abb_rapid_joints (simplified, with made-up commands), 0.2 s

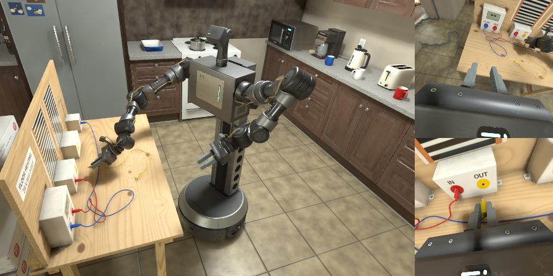R joints 68 11 -85 59 -30 -65 -59, 784 -167 68, 77 -32 -55, -38 -92 0, 13. L joints -30 133 -17 135 29 -21 -80, 511 351 263, 77 -36 -52, -43 -90 0, 30. Torso joints 735. Base. Camera 1116 960 976, -60 -58 -56, -72 69 6
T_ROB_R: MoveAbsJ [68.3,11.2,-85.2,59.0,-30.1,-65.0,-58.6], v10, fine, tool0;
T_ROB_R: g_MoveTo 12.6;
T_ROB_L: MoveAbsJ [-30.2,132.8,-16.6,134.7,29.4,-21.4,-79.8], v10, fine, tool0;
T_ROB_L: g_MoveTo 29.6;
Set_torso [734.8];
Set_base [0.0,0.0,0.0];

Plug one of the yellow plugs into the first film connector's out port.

T_ROB_R: MoveAbsJ [69.2,8.1,-87.2,48.8,-26.5,-59.1,-60.9], v300, fine, tool0;
T_ROB_R: g_MoveTo 0.0;
